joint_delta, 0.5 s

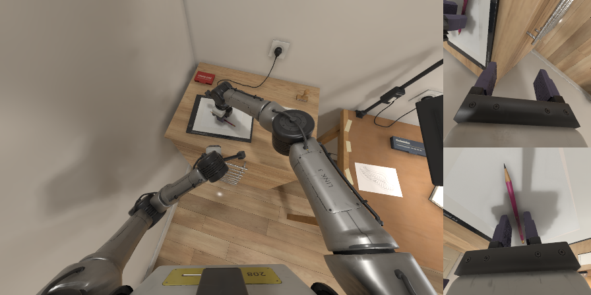R joints 75 -1 -105 40 92 -69 -11, 642 -9 124, 0 0 -100, 81 -58 0, 26. L joints 22 10 -52 123 1 -112 -36, 404 26 193, 46 1 -89, -89 -1 -46, 70. Torso joints 408. Base. Camera 216 0 781, 36 0 -93, -1 -100 0

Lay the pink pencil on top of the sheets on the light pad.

R593630474782502488641531 L501499500501500498500500 T499
